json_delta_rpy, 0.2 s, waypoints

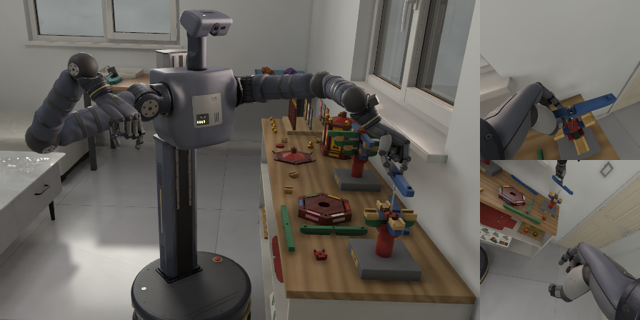R 341 -401 332, 0 0 -100, 82 57 0, 29, tips 15 17 124, 15 77 125, 7 44 74, -10 40 66, -21 39 60. L 790 160 281, 35 -27 -90, -61 -79 0, 5, tips 14 -34 124, 15 -61 125, 7 -45 62, -10 -43 56, -22 -42 51. Base. Camera 1368 -827 694, -74 58 -35, 61 79 3

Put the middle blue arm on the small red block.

{"right": {"position": {"x": -0.3, "y": 0.1, "z": 0.2}, "thumb": {"thumb_x": -0.1, "thumb_y": 0.1, "thumb_z": 0.0}, "index": {"index_x": 0.0, "index_y": -0.5, "index_z": 0.0}, "middle": {"middle_x": 0.0, "middle_y": 0.0, "middle_z": 0.1}, "ring": {"ring_x": -0.1, "ring_y": 0.0, "ring_z": -0.1}, "little": {"little_x": 0.2, "little_y": 0.0, "little_z": 0.1}}, "left": {"position": {"x": -2.8, "y": -1.8, "z": -5.0}, "rotation": {"roll": -0.1, "pitch": -1.6, "yaw": 3.0}, "grip": 0.00, "thumb": {"thumb_x": 1.3, "thumb_y": -12.9, "thumb_z": -3.9}, "index": {"index_x": 2.1, "index_y": 13.1, "index_z": -4.2}, "ring": {"ring_x": -0.2, "ring_y": -0.3, "ring_z": -0.3}, "little": {"little_x": 0.7, "little_y": 0.8, "little_z": 0.2}}}
